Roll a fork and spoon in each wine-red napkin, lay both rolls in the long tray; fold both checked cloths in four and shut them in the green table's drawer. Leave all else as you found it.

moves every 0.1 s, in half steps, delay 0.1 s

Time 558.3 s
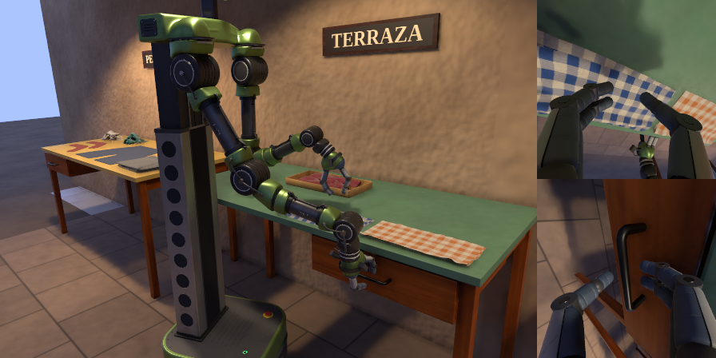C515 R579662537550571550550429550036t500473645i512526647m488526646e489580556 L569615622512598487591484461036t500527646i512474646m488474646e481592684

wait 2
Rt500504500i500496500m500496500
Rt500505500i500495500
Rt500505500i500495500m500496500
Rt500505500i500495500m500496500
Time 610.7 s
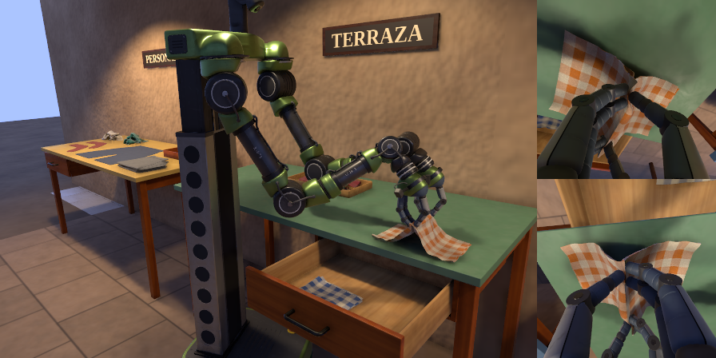C515 R614614537508600499429507570000t500489646i512507647m488505647e518596548 L634614558505600495589493456000t500512645i512495646m488495647e553592619

R497420492493500492500 L500416494493498492500
R497418492493500492500 L499414492492498490500
R497418491493500492500 L498416490492500490500
R495420487492500490500 L496418489492500490500
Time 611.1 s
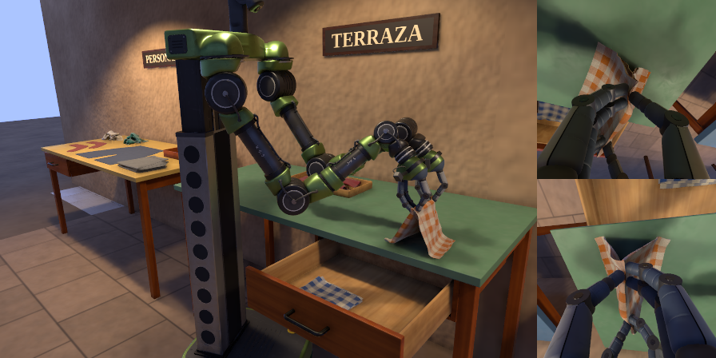C515 R614601536513599495429513570000t500489646i512507647m488505647e521595549 L635601556509599491590488457000t500512645i512495646m488495647e555590617

R490428478493500492500 L491426480492500490500
R482440468493500492500 L485436469493500492500
R473454455493500494500 L475452456495502493500
R465466445494500496500 L467464444496502495500
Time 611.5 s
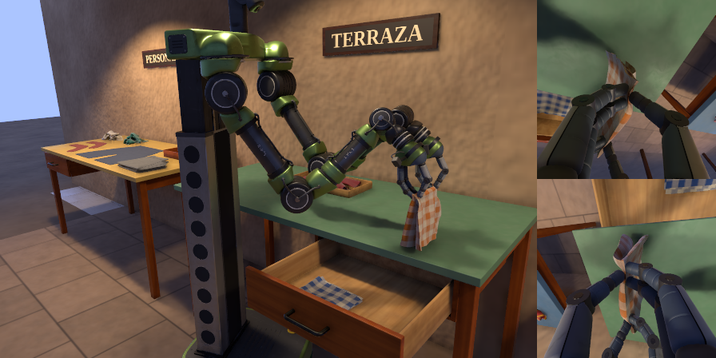C515 R613590532518598491430519569000t500489646i512507647m488505647e524593549 L633590553514598487589482458000t500512645i512495646m488495647e556588614

R456480431 L458476432496504495500
R450488422497500497500 L453486424
R446496416497500497500 L449494419499504496500
R445498414 L446498416499504496500
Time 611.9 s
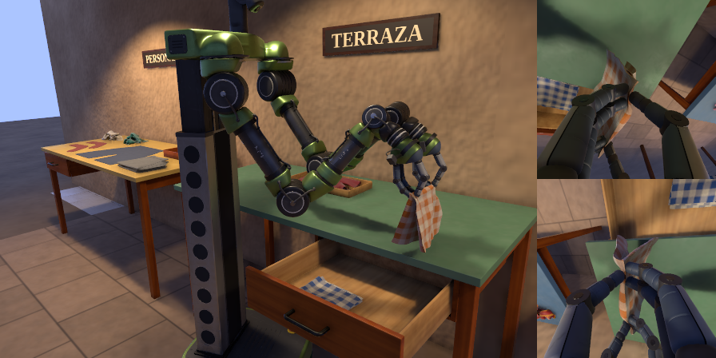C515 R607586521520597489430522568000t500489646i512507647m488505647e521595545 L627587542516598485587479456000t500512645i512495646m488495647e554586609

R445504414 L445502414499504496500
R445506414497500499500 L445504414499504496500
R445510414 L446508416499504498500
R445512414 L446512416499504498500
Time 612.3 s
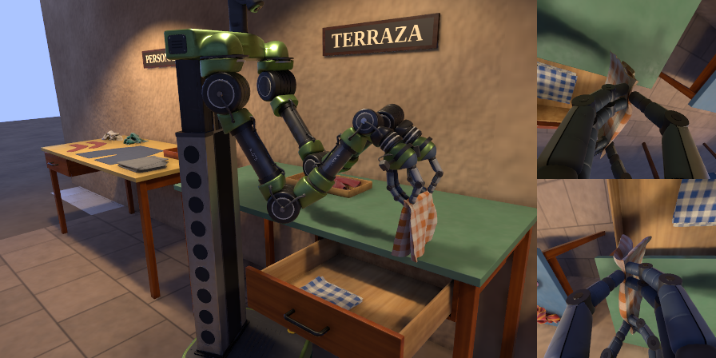C515 R598587507521597488431523568000t500489646i512507647m488505647e515598539 L618587528517597484586477454000t500512645i512495646m488495647e550585603

R446516416 L446514416499504498500
R446518416 L446516417499504498500
R446520417 L447520419499504498500
R448522421 L450522421499504498500
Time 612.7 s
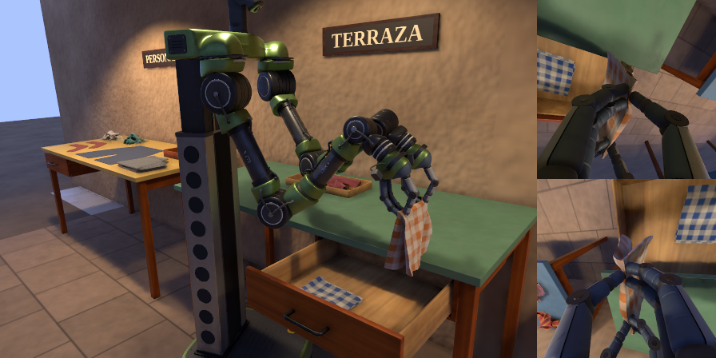C515 R590590493521597488431524568000t500489646i512507647m488505647e509600535 L610590514518597484585477452000t500512645i512495646m488495647e546582597

R454528427500502500500 L456528427501504497500
R461534435 L462534437502504499500
R472544446500504500500 L473544448
R480552456 L480552458500504500500
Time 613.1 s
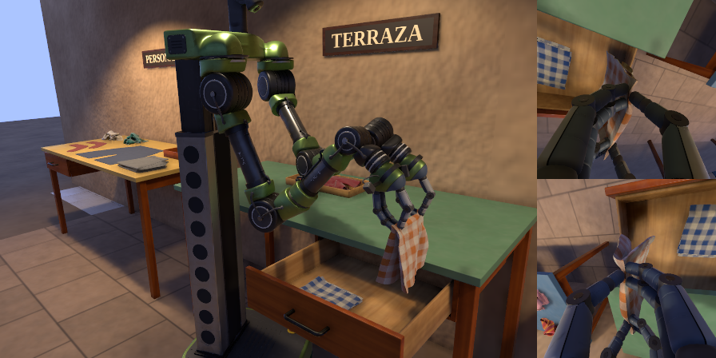C515 R583595481521597488431523568000t500489646i512507647m488505647e503601532 L603595502518597484583477450000t500512645i512495646m488495647e543579591

R488562468498504501500 L490562467
R495568476499504503500 L497566475500502500500
R499570481499506503500 L501568480
R502568482501506502500 L503566484
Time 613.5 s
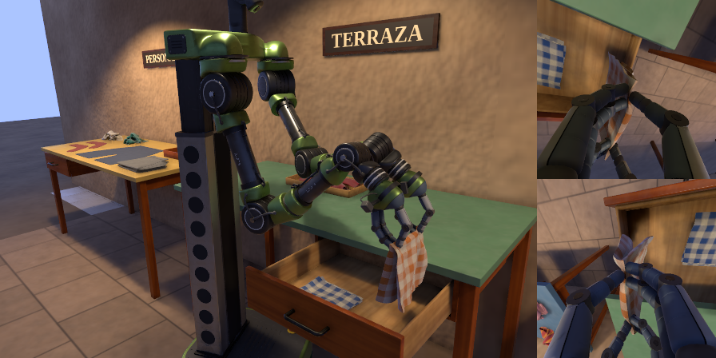C515 R581605475520597488432523570000t500489646i512507647m488505647e498603533 L601605496517597485583477449000t500512645i512495646m488495647e542578589

R501560485 L502560487500502500500
R500550489500504500500 L502550489
R500538494 L502538493
R501528496 L503524497500500500500
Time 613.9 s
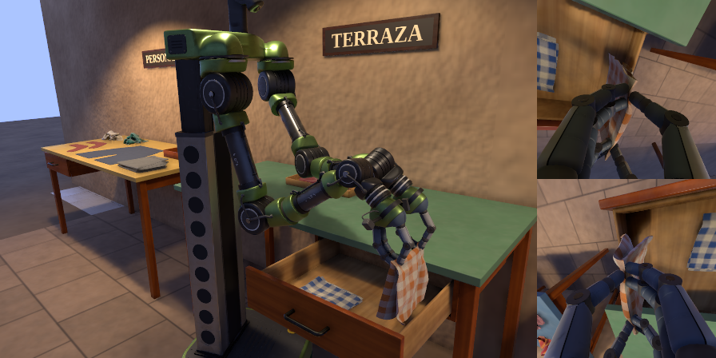C515 R581614472519597488434522572000t500489646i512507647m488505647e495604534 L602615493517597485582478448000t500512645i512495646m488495647e542577589

L500514500
hold
hold
hold
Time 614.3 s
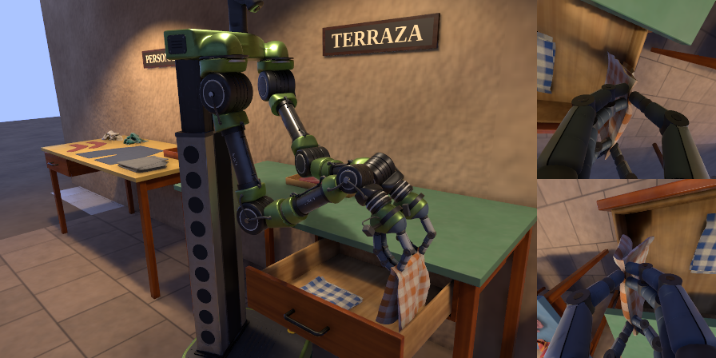C515 R581617472519597487434522572000t500489646i512507647m488505647e494604535 L602617492517597485582478448000t500512645i512495646m488495647e542577588

hold
L501498504
hold
hold
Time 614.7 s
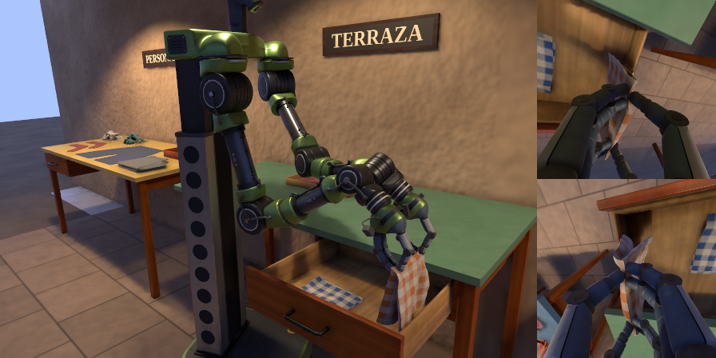C515 R581617472519597487434522572000t500489646i512507647m488505647e494604535 L602617492517597485582478448000t500512645i512495646m488495647e542577588

hold
hold
hold
hold
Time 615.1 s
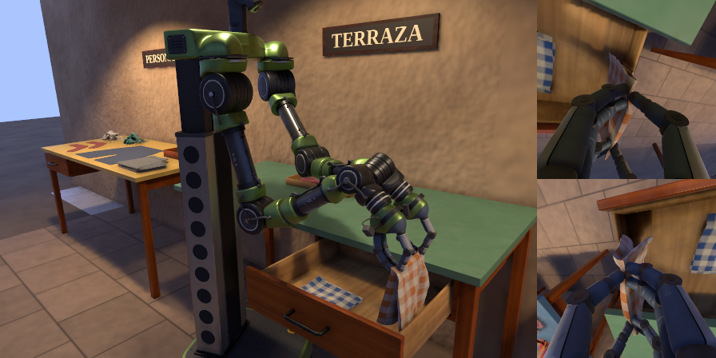C515 R581617472519597487434522572000t500489646i512507647m488505647e494604535 L602617492517597485582478448000t500512645i512495646m488495647e542577588

hold
hold
hold
hold
hold
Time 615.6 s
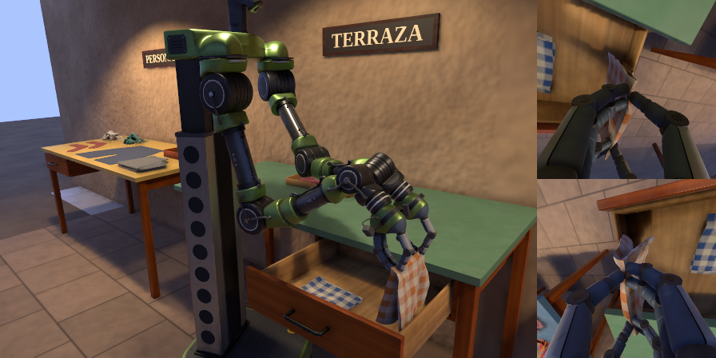C515 R581617472519597487434522572000t500489646i512507647m488505647e494604535 L602617492517597485582478448000t500512645i512495646m488495647e542577588

hold
hold
hold
R501492502 L501492504
R502484499497500499500 L503484501497500499500
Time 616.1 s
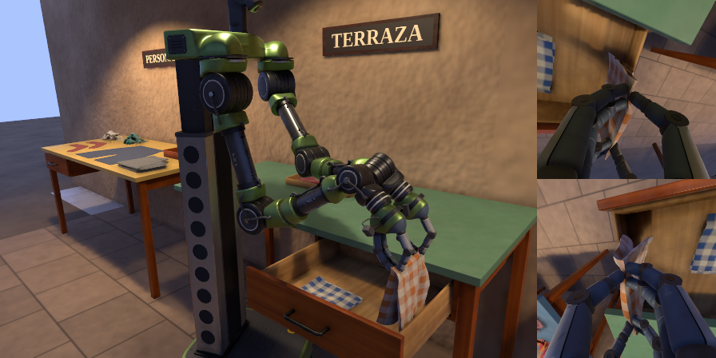C515 R581617472519597487434522572000t500489646i512507647m488505647e494604535 L602617492517597485582478448000t500512645i512495646m488495647e542577588

R503470497497500497500 L504470499497500497500
R504458494496500495500 L507458495496500495500
R507446491493500492500 L508446493493500492500
R512440487493502492500 L513440489492500490500
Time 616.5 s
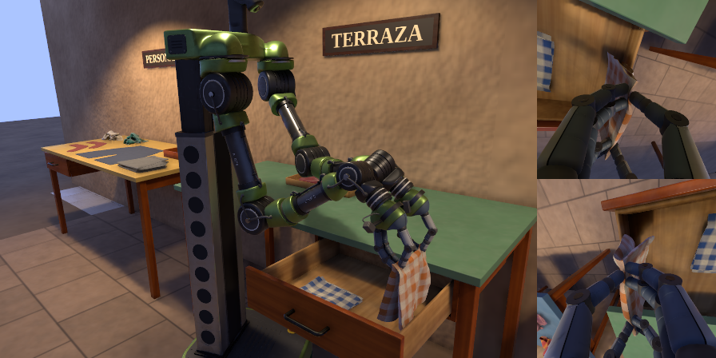C515 R582614471520597486434524572000t500489646i512507647m488505647e495604534 L602614492518597483582476448000t500512645i512495646m488495647e542577588

R517442483490502491500 L518444485492500490500
R524452478490502489500 L524452478490498489500
R530466472490502489500 L533464473490498489500
R537478467489502487500 L538478469489500487500
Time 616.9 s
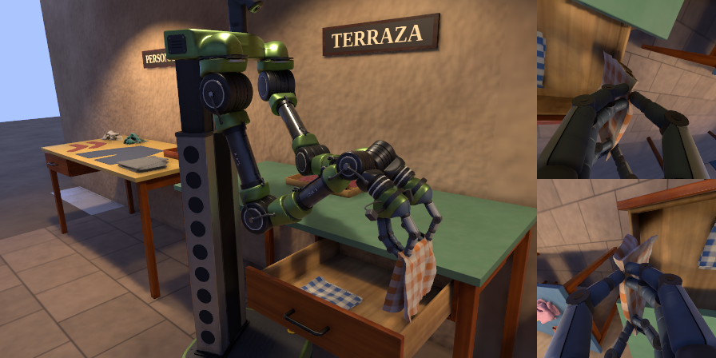C515 R584605468525595482436530571000t500489646i512506647m488505647e498603532 L605605489523595479581470449000t500512645i512495646m488495647e542575587

R542488463489502487500 L543488465489500487500
R545496460489502487500 L546494462489500487500
R547496459489502487500 L548496461489500487500
R545496460489502487500 L546496462487500488500
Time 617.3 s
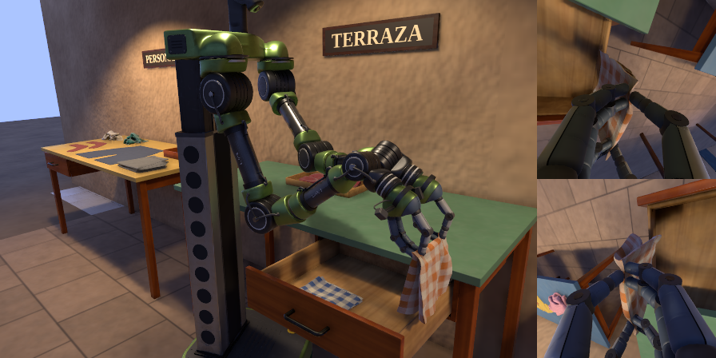C515 R591603462531592476439538569000t500489646i512506647m488505647e501602530 L611603483529592474578462451000t500512645i512495646m488495647e545570584

R541498466491502486500 L543496465489500487500
R536498470491502488500 L536498472490500489500
R528498477492502490500 L528496479493500492500
R520496484 L519498487493500494500
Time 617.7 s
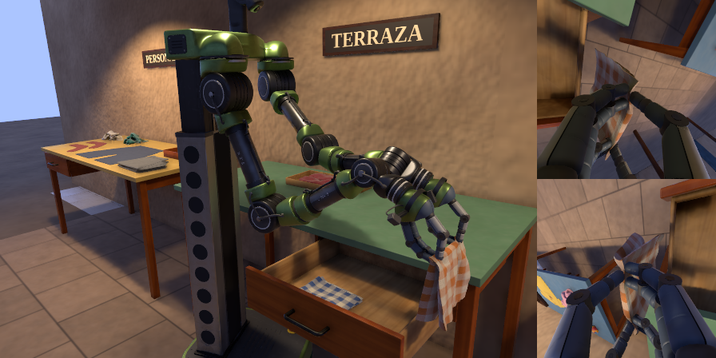C515 R598603455537588471443546568000t500489646i512506647m488505647e504600528 L618603476535588468576454454000t500512645i512495646m488495647e547564580

Ri500485493 L512496493
R506496498
hold
hold
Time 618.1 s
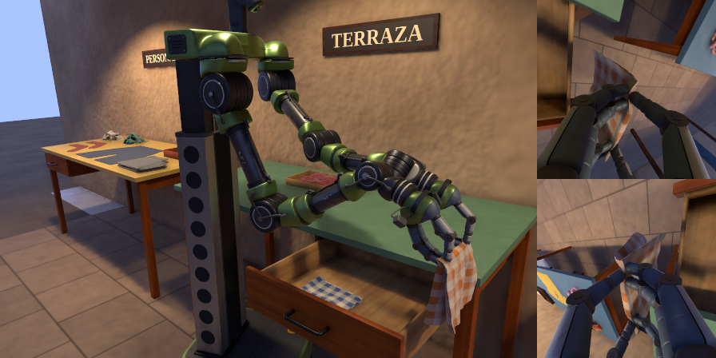C515 R600603453539587469444549567000t500489646i512506647m488505647e505600527 L621603474537587466574451455000t500512645i512495646m488495647e549561578

hold
hold
hold
hold
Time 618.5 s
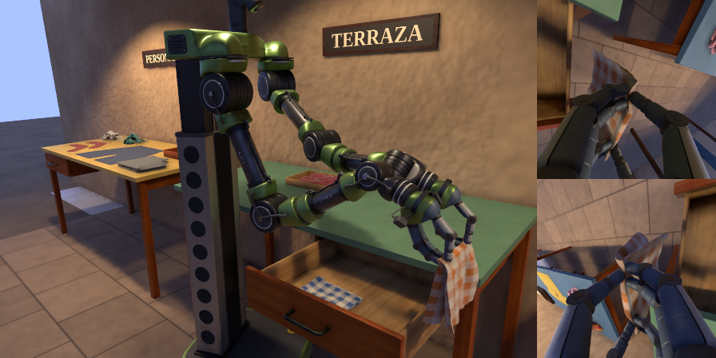C515 R600603453539587469444549567000t500489646i512506647m488505647e505600527 L621603473537587466574451455000t500512645i512495646m488495647e549561578

hold
hold
hold
hold
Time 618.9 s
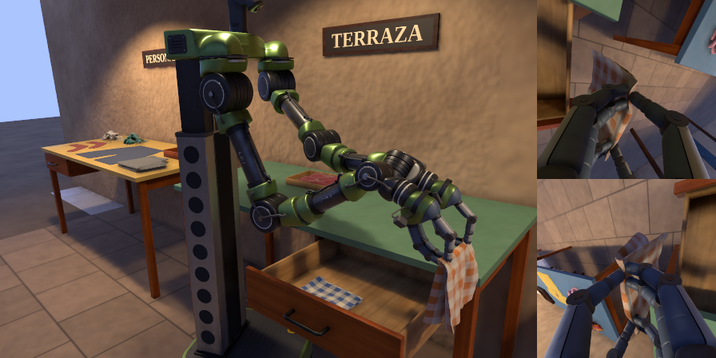C515 R600603453539587469444549567000t500489646i512506647m488505647e505600527 L621603473537587466574451455000t500512645i512495646m488495647e549561578

hold
hold
hold
hold
hold
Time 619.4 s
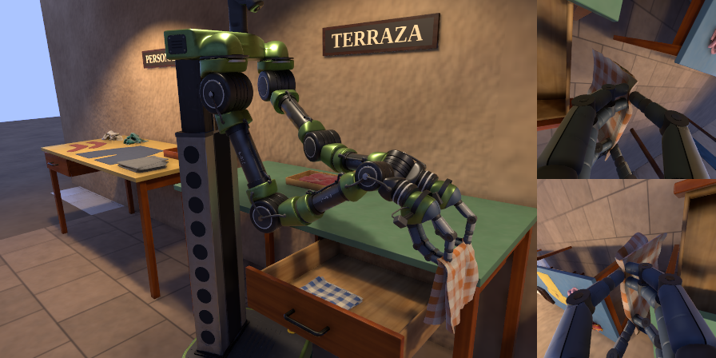C515 R600603453539587469444549567000t500489646i512506647m488505647e505600527 L621603473537587466574451455000t500512645i512495646m488495647e549561578

hold
hold
R499504504 L498504507
R498512505 L498512507
R495528508 L495526510
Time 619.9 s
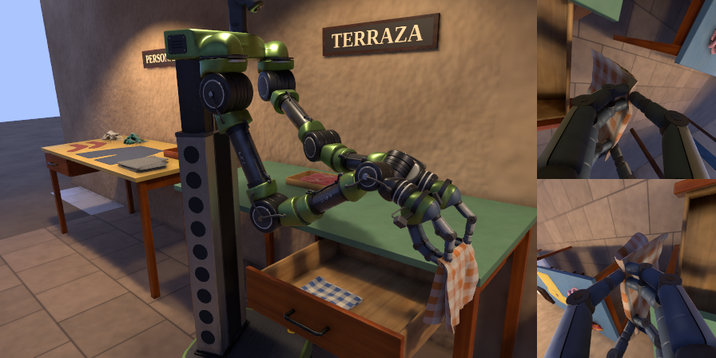C515 R600603453539587469444549567000t500489646i512506647m488505647e505600527 L621603474537587466574451455000t500512645i512495646m488495647e549561578

R493540509 L493538511
R491550512 L492548514
R491554512 L492554514
R488556515 L489556517
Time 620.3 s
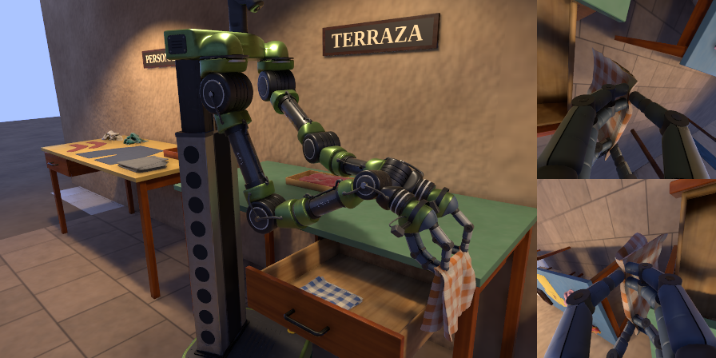C515 R599610454539587469444549567000t500489646i512506647m488505647e502601529 L620610474537587466574451455000t500512645i512495646m488495647e548562579

R483556519501500502500 L484556521501500502500
R479552523503500503500 L479552525503500503500
R474550527504500505500 L474548529504498505500
R469548531507500506500 L469548533507498506500
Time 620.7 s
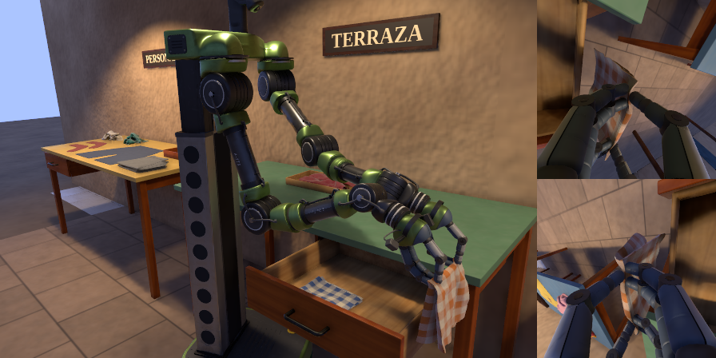C515 R597619456538587470444548568000t500489646i512506647m488505647e498603532 L617619477536587467575452454000t500512645i512495646m488495647e547565581

R466548534507500506500 L466546536507498508500
R466546534507500506500 L464546536507500508500
R464546535507500506500 L464544536507500508500
R462542535505500507500 L463542539507500506500
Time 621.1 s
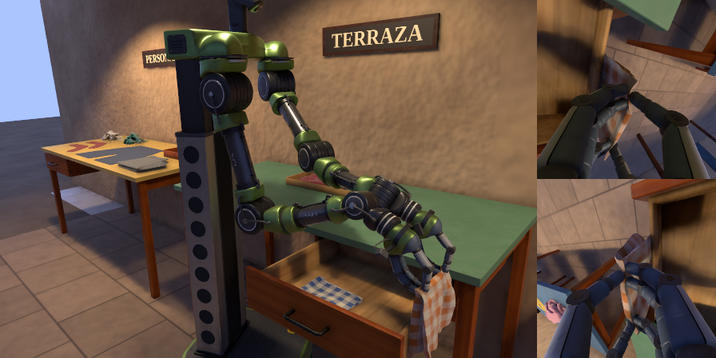C515 R592627461535590473442543569000t500489646i512506647m488505647e493605535 L612627482532590470577457453000t500512645i512495646m488495647e544571584

R461538538505500507500 L461538540507500506500
R458532541505500507500 L458532543
R454526544505498507500 L457526546504500505500
R453522545 L454522549504500505500
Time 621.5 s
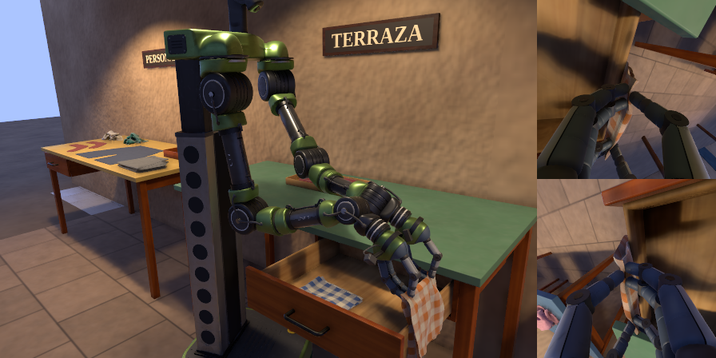C515 R585633467532592475441539570000t500489646i512506647m488505647e487606539 L606633488529592473578461452000t500512645i512495646m488495647e541578589

R453520545502498506500 L454520549
R453520545502498506500 L453520547503500503500
R453522545504498505500 L453522547505500502500
R453522545504498505500 L455522546506498504500
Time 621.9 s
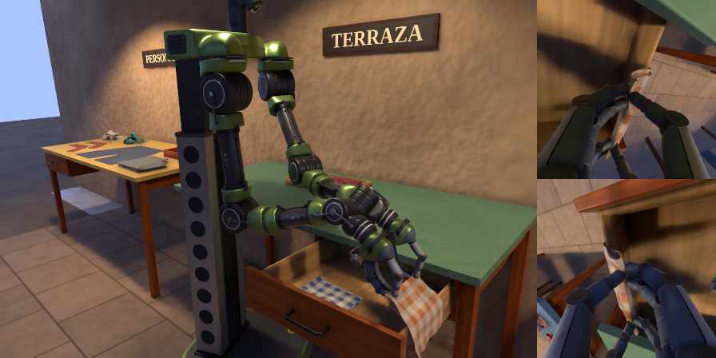C515 R578636474529593477439537570000t500489646i512506647m488505647e480607544 L598637495527593474579463451000t500512645i512495646m488495647e536586597

R454522542504498505500 L455524546
R459526539 L459526540504498505500
R464530535504498505500 L464528536504500505500
R471534530 L472532529504500505500
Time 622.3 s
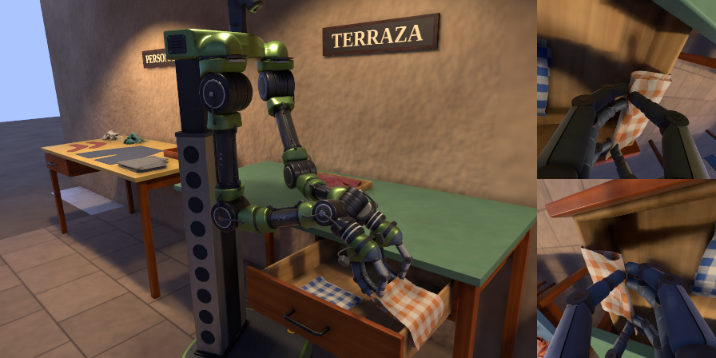C515 R571640480528594479437534570000t500489646i512506647m488505647e473607549 L591641501525594477580466450000t500512645i512495646m488495647e532592603

R475536524504498505500 L476536528506500504500
R477538523504500505500 L479538525506500504500
R478538521504500505500 L479538525506500504500
R479538523504500505500 L479538523504500505500
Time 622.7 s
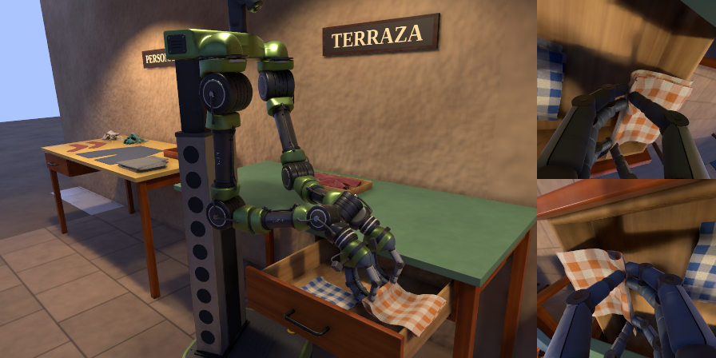C515 R567646484525595482436531571000t500489646i512506647m488505647e468607552 L587646505523595479581470449000t500512645i512495646m488495647e530594606

R478538521504500505500 L480536522504500505500
R480536520504500505500 L480536522504500505500
R480534520504500505500 L482534521504500505500
R482532520505500507500 L482532521504498505500
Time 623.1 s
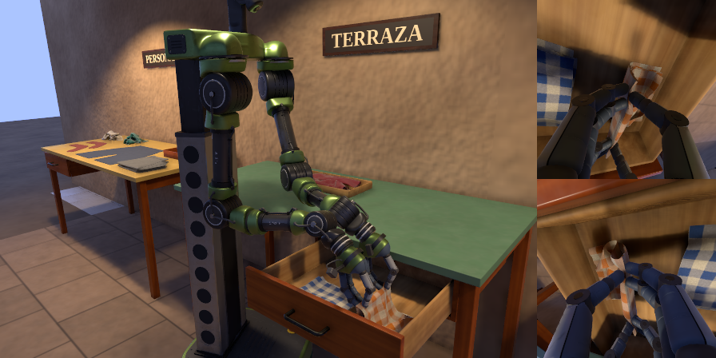C515 R563652487523596484435527571000t500489646i512506647m488505647e466606553 L584652508520596481581473448000t500512645i512495646m488495647e529595608

R481530518 L483530519506498504500
R483528517504500505500 L483528519506500504500
R483528517504500505500 L483528519506500504500
R483526517504500505500 L483526519504500505500
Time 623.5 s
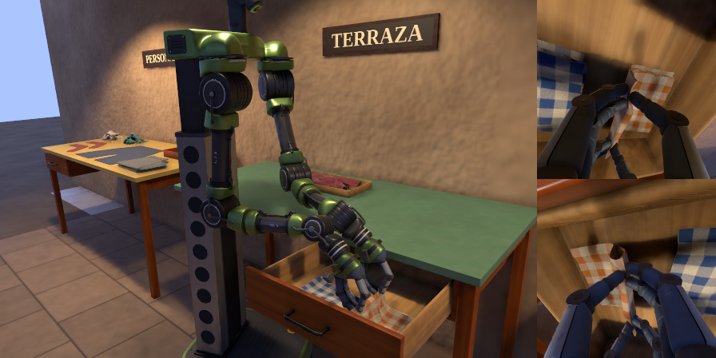C515 R560657490520597486435524572000t500489646i512506647m488505647e464606554 L581657510518597484582476448000t500512645i512495646m488495647e528596609

R481526518504500505500 L483526519504500505500
R481524518504500505500 L483524519504500505500
R481520518504500505500 L484520521504500505500
R483516517504500505500 L484518521506500504500
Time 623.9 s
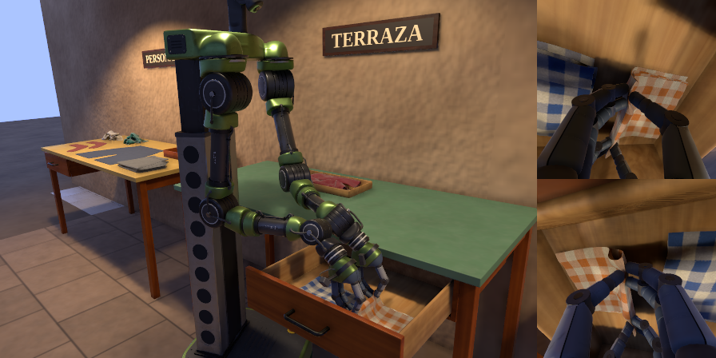C515 R558662492518598488434520572000t500489646i512506647m488505647e462606555 L578662513515598486583480447000t500512645i512495646m488495647e527597611

R483514517504500505500 L483514519
R483514517504500505500 L485514518503500503500
R485514516 L485512518503498503500
R486510514503500503500 L488510515503498503500
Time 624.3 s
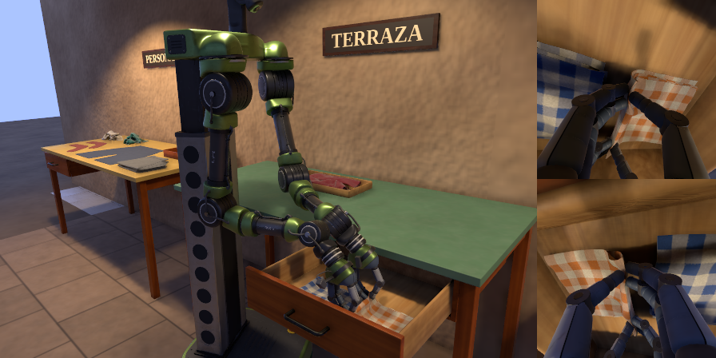C515 R555664495515598491434517573000t500489646i512506647m488505647e461606556 L575664515513598488583482447000t500512645i512495646m488495647e526598612

R489508510 L491508512
L495504508503500501500
hold
hold
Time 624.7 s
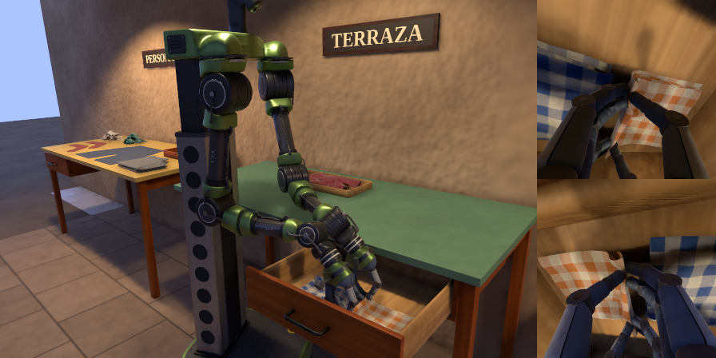C515 R554666496514599492433516573000t500489646i512506647m488505647e459605556 L574666517512599489583484447000t500512645i512495646m488495647e526598613

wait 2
R498498505501500502500t500518491i500488494m500485493 L500500506t500484492i500511494m500513493
Rt500505496i500500498m500499497 L498500507501500502500t500496497i500499498m500500497
R496500506503500503500t500490499i500514500m500515499 L496500508503500503500t500509500i500485500m500485499
R494500507503500503500t500485500i500518500m500520499 L496500508t500515501i500481501m500481500
R494500507503500503500t500483501i500517501m500519501 L496498506503500503500t500516502i500482501m500481501
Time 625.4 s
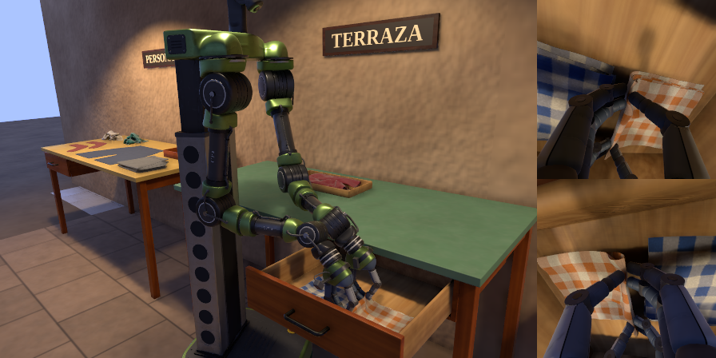C515 R553666496513599492433514573003t500488644i512510646m488508646e459605556 L574666518511599490583485447004t500512644i512491645m488491646e526598613

Rt500491500i500509500m500510500 Lt500508501i500490501m500490501
R498498505501500502500t500497500m500504500 L497498503i500497500
R499498504501500502500m500501500 L497498503501500502500
Rt500501500
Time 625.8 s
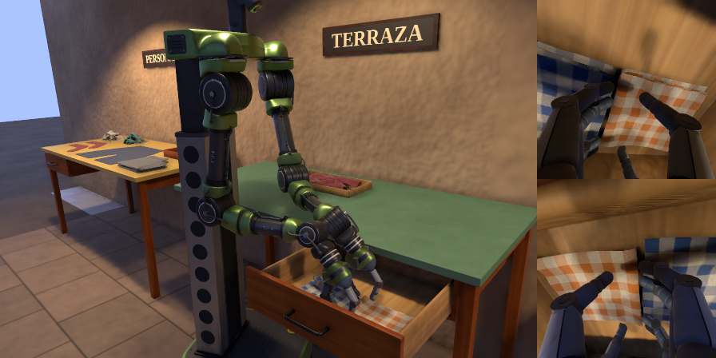C515 R552666497512599494433512573035t500473645i512525646m488525646e459605556 L573666518510599492584487447035t500526646i512475647m488475647e526598613

hold
R499496503 L499496503
R499492503 L499490503
R497484503 L497484503
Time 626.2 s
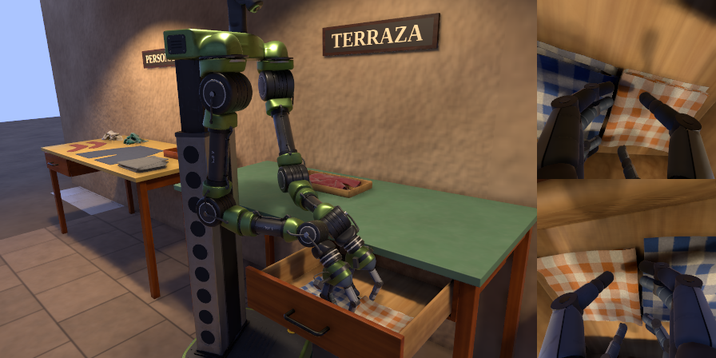C515 R552666497511599494433512573034t500474645i512525646m488525646e460605556 L573666518509599492584488447035t500526646i512475647m488474647e526598613

R495476504 L497476503
R496470506 L495472504
R496466506 L496466506
R496462506 L496464506
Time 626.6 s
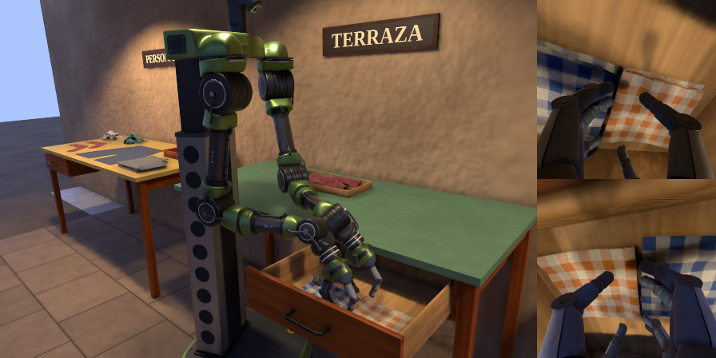C515 R552663498511599494433512573034t500474645i512525646m488525646e459605557 L573663518509599492584488447035t500526646i512475647m488474647e525598614

R496460506 L496458506
R495450504 L496450506
R497440503 L495442504499500498500
R497430503499500498500 L495430504
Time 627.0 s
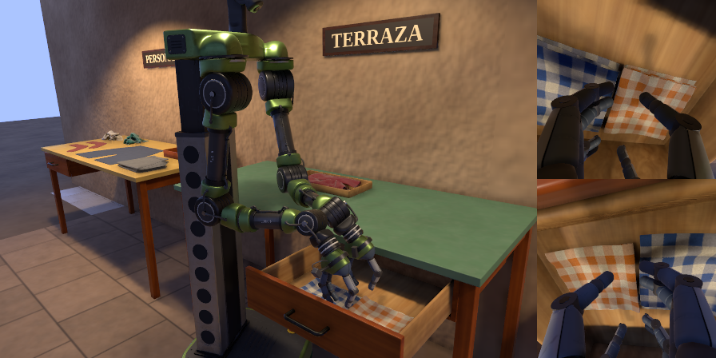C515 R551657498511599494433512573034t500474645i512525646m488525646e458605557 L572657519509599492584488447035t500526646i512475647m488474647e525599615

R497422503 L497422503
R497418503499502498500 L500416506497498499500
R496416501499504498500 L503414509
R496420499499506498500 L510414516497496499500
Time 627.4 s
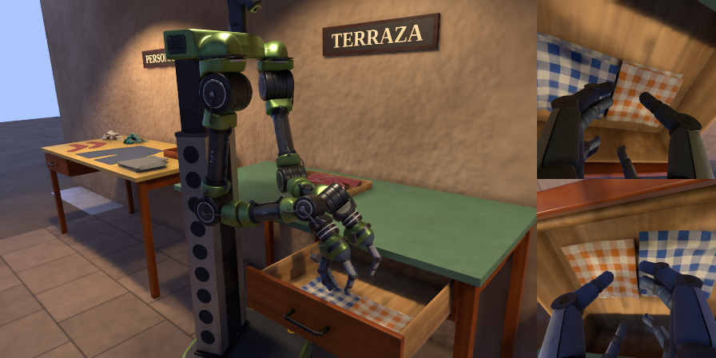C515 R551645498512599494433513573034t500474645i512525646m488525646e458605557 L572645519510599491584487447035t500526646i512475647m488474647e525599616

R497422497501510497500 L517414524497494499500
R495426493503514497500 L524414530497490499500
R495428491505518496500 L528416536497490499500
R493432492505518496500 L530420536497490497500
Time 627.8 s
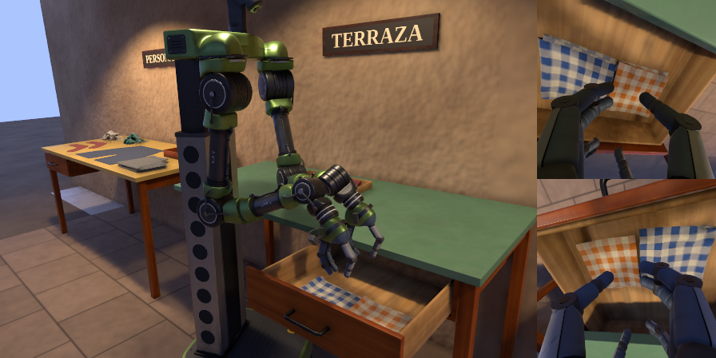C515 R551632498513599494437513577034t500474645i512525646m488525646e461606556 L574631522511599490585485450035t500526646i512475647m488474647e525599616

R493438492506516498500 L528426535497490497500
R493450494504514499500 L521440528497492499500
R496464495 L516456522497494499500
R497480499502506499500 L509474512500496500500
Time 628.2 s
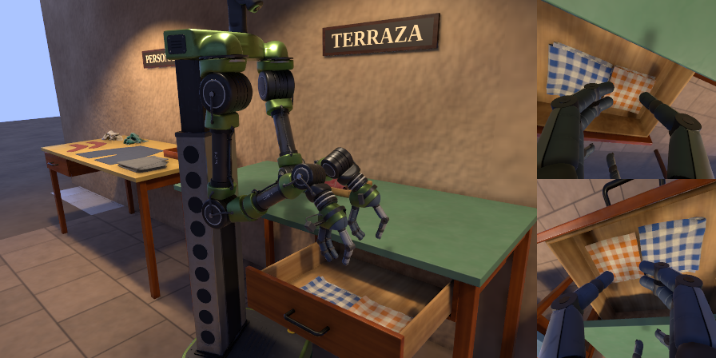C515 R550622496515599495445512582034t500474645i512525646m488525646e465606553 L579619527513599488588483455035t500526646i512475647m488474647e527599616

L503488508
hold
hold
hold
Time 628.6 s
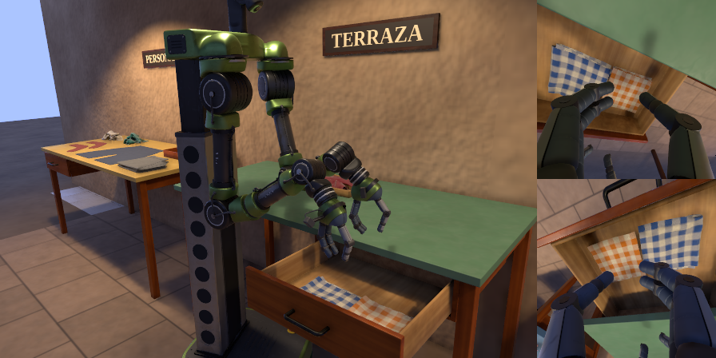C515 R549620496515599496447511584034t500474645i512525646m488525646e467607553 L580616529513599489588484456035t500526646i512475647m488474647e527599616

hold
hold
R501498504
L501500504
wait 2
L499498503
